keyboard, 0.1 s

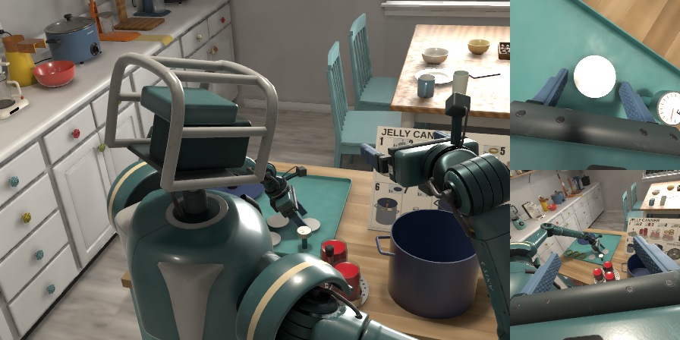R 198 423 767, -19 24 95, 98 -1 20, 110. L 71 974 1352, 53 85 2, 4 0 -100, 78. Base. Camera 1876, -4 51 86, 100 8 0

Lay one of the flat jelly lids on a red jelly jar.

L> d3 f4
